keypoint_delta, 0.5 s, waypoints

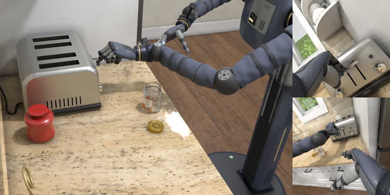R 166 786 1439, 14 55 -82, -99 0 -16, 96, tips 15 -13 123, 21 106 124, 4 106 125, -12 107 122, -27 102 104. L -131 747 1257, -77 62 -16, 60 79 12, 0, tips 21 -45 80, 17 -48 125, 6 -43 74, -10 -40 67, -23 -39 60. Camera 882, 4 58 81, 100 -6 0

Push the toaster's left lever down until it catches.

Rt500500500i500500500m500500500r500500500l499503498 L501550500500500500499500500t500500501i500500500m500500500r500500500l501500500
